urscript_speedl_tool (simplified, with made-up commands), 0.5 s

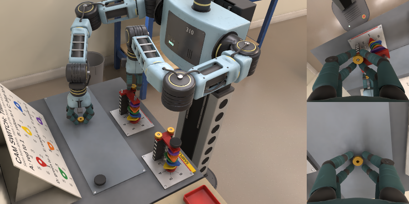R -210 864 869, 0 100 0, -97 0 -23, 18, tips 19 -17 131, 19 17 131, -19 17 131, -19 -17 131. L -12 746 951, 0 100 0, 12 0 -99, 6, tips 19 11 131, 19 -11 131, -19 -11 131, -19 11 131. Camera 887, 6 65 75, 100 -9 0

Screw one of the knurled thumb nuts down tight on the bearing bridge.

right: speedl(in_tool([0.000, -0.001, -0.001, 0.00, 0.00, 0.00]), a=5)
right: rq_move(214)
right: set_thumb([0.000, 0.000, 0.000])
right: set_index([0.000, 0.000, 0.000])
right: set_middle([0.000, 0.000, 0.000])
right: set_ring([0.000, 0.000, 0.000])
left: speedl(in_tool([-0.007, -0.004, 0.000, 0.00, 0.00, 0.77]), a=5)
left: rq_move(255)
left: set_thumb([0.000, -0.015, -0.003])
left: set_index([0.000, 0.015, -0.003])
left: set_middle([0.000, 0.015, -0.003])
left: set_ring([0.000, -0.014, -0.003])
